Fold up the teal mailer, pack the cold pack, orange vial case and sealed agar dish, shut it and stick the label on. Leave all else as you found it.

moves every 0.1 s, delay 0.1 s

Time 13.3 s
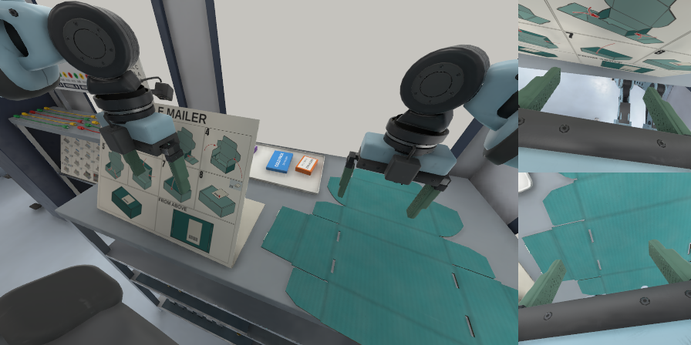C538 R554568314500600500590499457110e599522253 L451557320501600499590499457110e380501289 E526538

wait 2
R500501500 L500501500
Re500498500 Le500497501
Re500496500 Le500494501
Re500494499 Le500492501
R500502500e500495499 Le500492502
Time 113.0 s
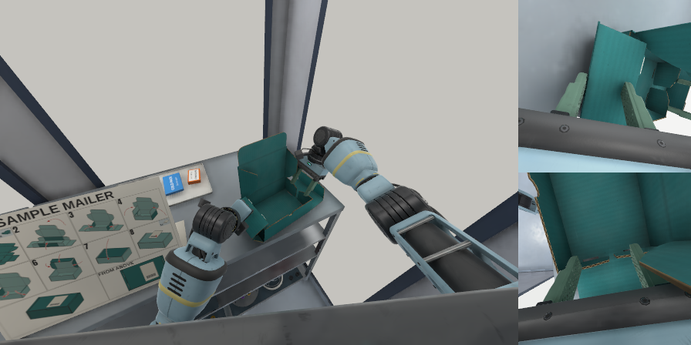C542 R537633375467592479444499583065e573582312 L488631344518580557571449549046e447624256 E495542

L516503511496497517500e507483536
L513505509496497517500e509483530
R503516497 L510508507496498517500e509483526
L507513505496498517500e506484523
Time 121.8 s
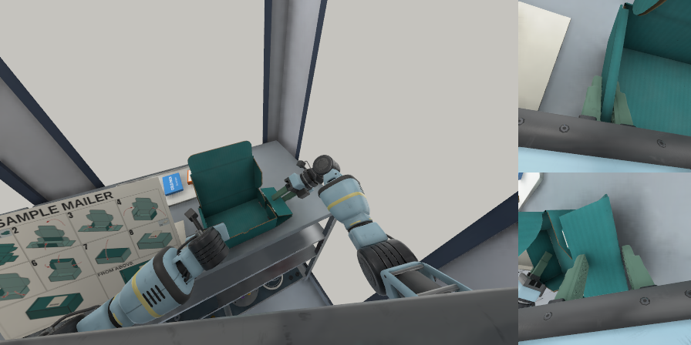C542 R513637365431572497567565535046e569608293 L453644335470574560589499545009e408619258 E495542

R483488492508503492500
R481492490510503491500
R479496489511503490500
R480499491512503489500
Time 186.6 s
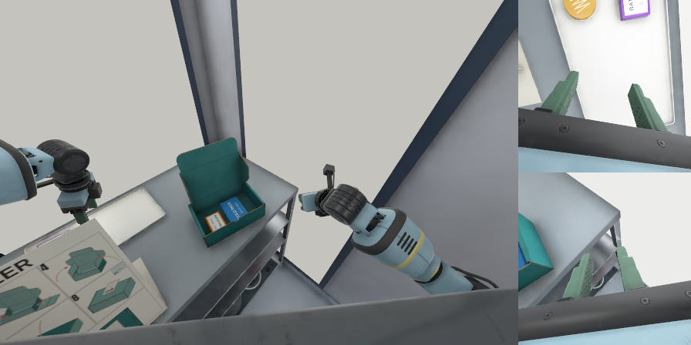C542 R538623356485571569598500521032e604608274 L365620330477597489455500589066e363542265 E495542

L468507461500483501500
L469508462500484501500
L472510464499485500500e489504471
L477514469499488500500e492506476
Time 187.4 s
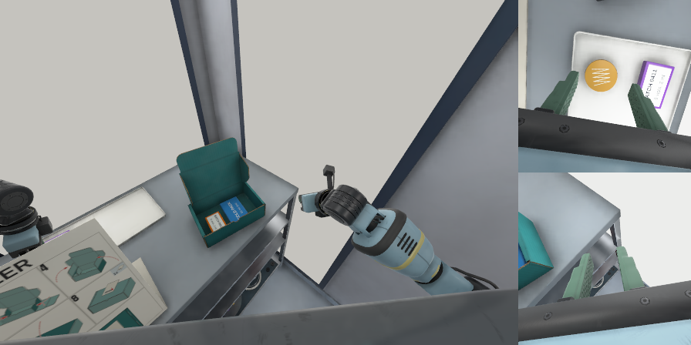C542 R538623356485571569598500521032e604609274 L346629306481597482430500572066e355547245 E495542

hold
L500501500
L500506499500500500511
L500513499
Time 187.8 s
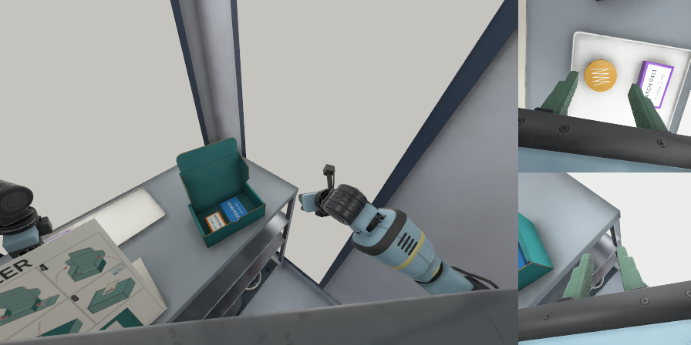C542 R538623356485571569598500521032e604609274 L346630307481597482431500572067e355547245 E495542

L501521499
L501527498
L501527498
L500524499
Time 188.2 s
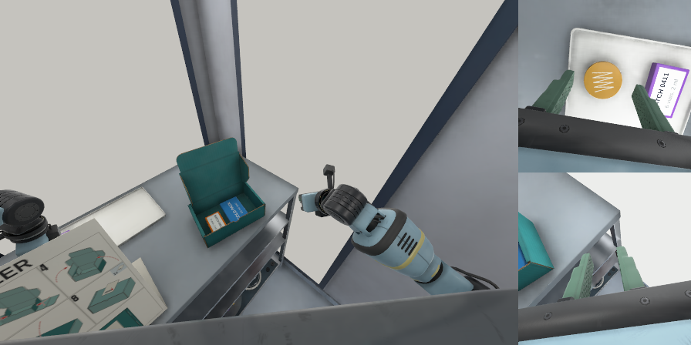C542 R538623356485571569598500521032e604609274 L347642306481596482430500572077e356550248 E495542

L500519500
L501514500
L501509500
hold
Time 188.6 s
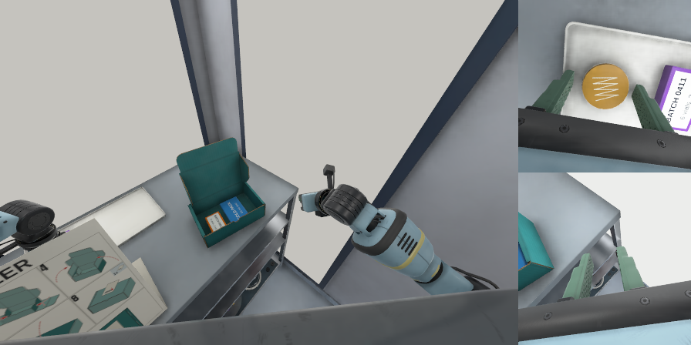C542 R538623356485571569598500521032e604609274 L347647306481596482430500572077e357553251 E495542

hold
hold
L500500500500501499497
hold
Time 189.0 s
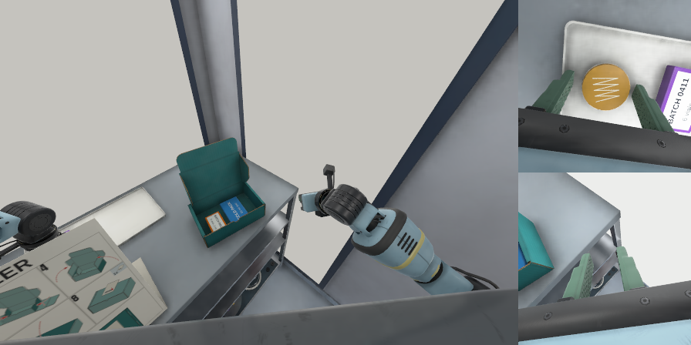C542 R538623356485571569598500521032e604609274 L347647306482597482431500572074e357553251 E495542

L500500500500500500497
hold
L500500501500500500497
hold
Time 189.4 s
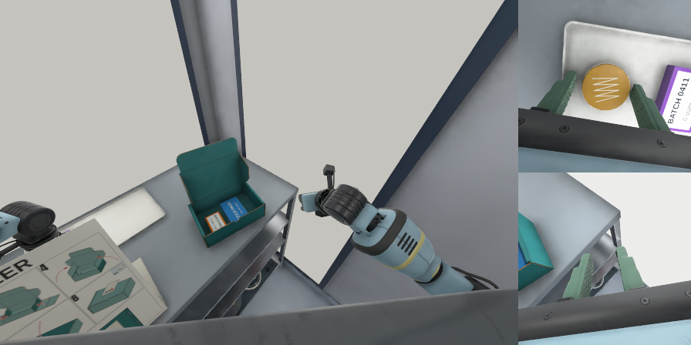C542 R538623356485571569598500521032e604609274 L347647306481597482431500572068e357553251 E495542

L500500500500500500497
hold
L500500500500500500497
L500500500
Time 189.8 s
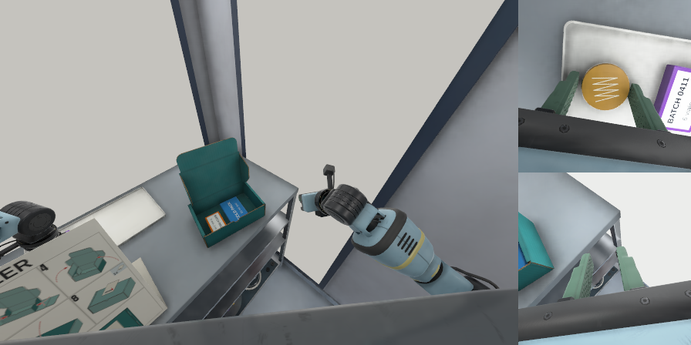C542 R538623356485571569598500521032e604609274 L347647306481597482431500572062e357553251 E495542

L500500500500500500497
hold
L500500500500500500497
hold
L500491500
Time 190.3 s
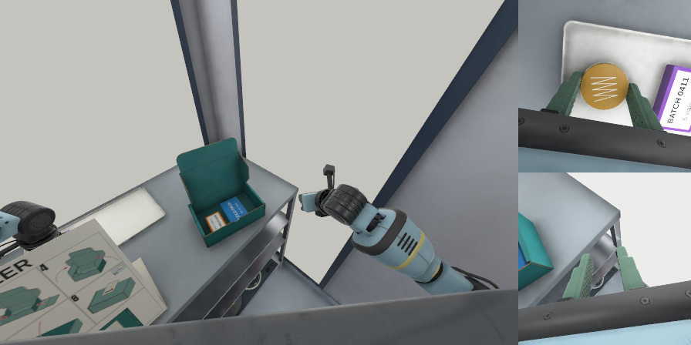C542 R538623356485571569598500521032e604609274 L347647306481597482431500572059e357553251 E495542

L500476500
L501462502e496486488
L503454504
L509456512500503501500
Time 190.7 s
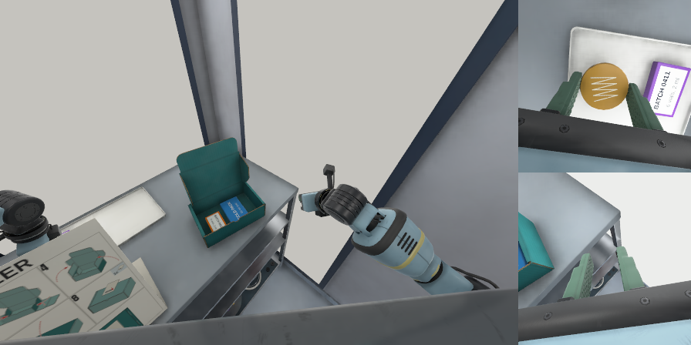C542 R538623356485571569598500521032e604608274 L348630308481597483431500573059e356548247 E495542

L518466524500509501500
L526477535499514500500
L531486540499515500500
L533491542500515500500e517492538
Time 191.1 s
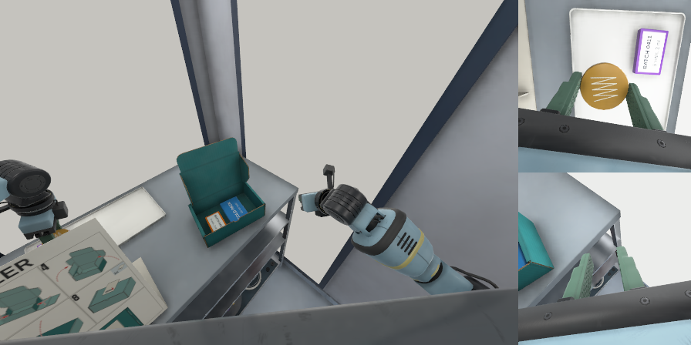C542 R538623356485571569598500521032e604609274 L359621323478597486447500585059e359545256 E495542

L535493541500515500500
L533493536500516500500
L529497528500518500500
L526497524500519500500
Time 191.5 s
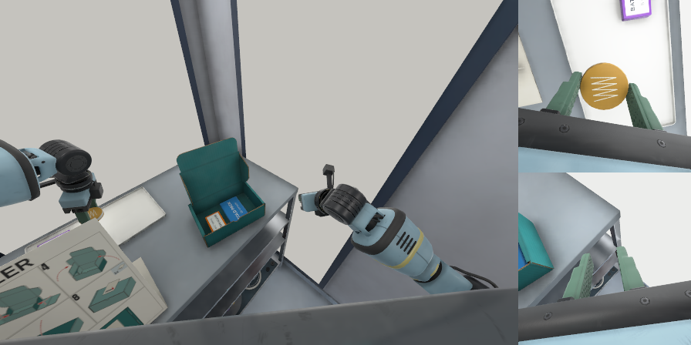C542 R538623356485571569598500521032e604609274 L371619336475597491467500594059e366543270 E495542

L525498522500519500500
L526498521500519500500
L526498519500518500500e512496515
L527498516500518499500e511495513
